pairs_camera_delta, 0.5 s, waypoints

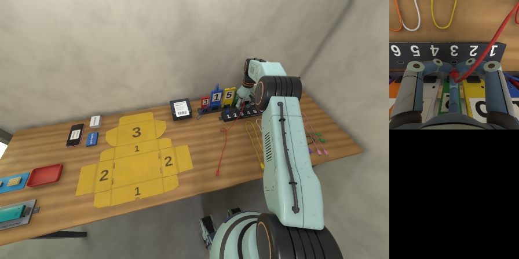R 288 -138 907, 2 66 75, -96 -20 20, 9, tips 0 -12 131, 11 6 131, -11 6 132. Base. Camera 1509, 0 -58 -82

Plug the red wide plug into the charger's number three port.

position x=+2 y=+16 z=+17 rotation rx=-1.3 ry=-1.1 rz=-0.9 grip=-9 thumb thumb_x=+0 thumb_y=+4 thumb_z=-2 index index_x=-6 index_y=-3 index_z=-3 middle middle_x=+10 middle_y=-5 middle_z=-8 | base forward=+0 left=+0 turn_left=+0.0
